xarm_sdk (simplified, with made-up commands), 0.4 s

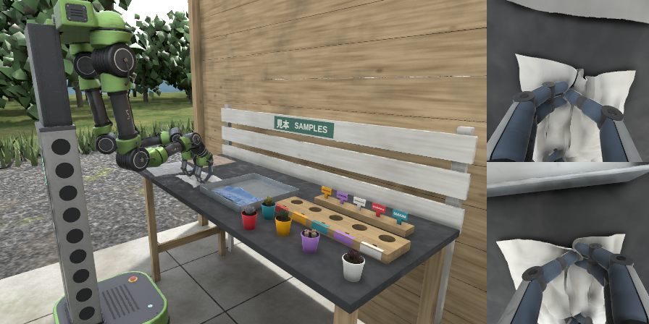R 512 -89 816, 0 0 -100, -100 0 0, 0, tips 0 5 141, 12 18 144, -12 16 145. L 509 78 816, 0 0 -100, 100 0 0, 0, tips 0 4 141, 12 -8 144, -12 -7 144. Base. Camera -247 -1469 1320, 57 78 -25, 81 -59 -1
right.set_servo_cartesian([512.3, -88.8, 816.4, 180.0, 0.3, -89.7])
right.set_gripper_position(0)
right.move_thumb(0.0, 5.4, 140.9)
right.move_index(11.5, 18.3, 144.2)
right.move_middle(-11.5, 16.0, 145.2)
left.set_servo_cartesian([508.7, 77.5, 816.1, -179.8, 0.2, 90.0])
left.set_gripper_position(0)
left.move_thumb(0.0, 4.5, 141.0)
left.move_index(11.5, -7.7, 144.2)
left.move_middle(-11.5, -6.9, 144.1)
base.move(0.0, 0.0, 0.0)

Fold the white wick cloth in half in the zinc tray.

right.set_servo_cartesian([512.4, -88.3, 836.0, 180.1, 0.2, -89.7])
right.move_thumb(0.0, 25.5, 126.4)
right.move_index(11.5, 4.1, 138.0)
right.move_middle(-11.5, -5.8, 136.4)
left.set_servo_cartesian([508.2, 77.1, 835.6, -179.8, 0.2, 90.0])
left.move_thumb(0.0, -14.8, 129.1)
left.move_index(11.5, 10.3, 135.4)
left.move_middle(-11.5, 10.1, 135.4)
base.move(-0.1, -0.2, 0.0)
